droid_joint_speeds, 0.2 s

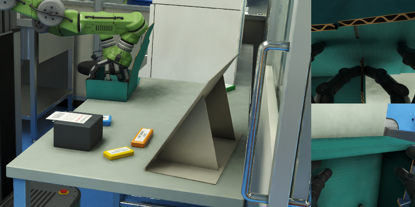R joints -18 -11 71 31 119 149 -51, 404 -92 857, -36 -12 -93, -92 -12 37, 110, tips 18 -58 147, 18 68 143, -18 58 147, -18 -58 147. L joints -18 -33 30 105 143 101 76, 393 118 822, 34 -1 -94, 2 100 0, 103, tips 18 56 146, 18 -63 145, -18 -7 142, -18 7 143. Torso joints 753. Base. Camera 932 -1877 1342, -18 94 -29, 98 20 6

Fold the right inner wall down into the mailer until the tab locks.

[0.01, 0.00, -0.06, 0.03, 0.04, -0.06, 0.03, 0.22, 0.000, 0.000, 0.000, 0.000, -0.020, 0.005, 0.000, 0.000, 0.000, 0.000, 0.000, 0.000, -0.01, 0.00, 0.00, 0.00, -0.01, 0.01, 0.01, 0.20, 0.000, 0.000, 0.000, 0.000, 0.000, 0.000, 0.000, 0.000, 0.000, 0.000, 0.000, 0.000, -0.001, 0.000, 0.000, 0.00]
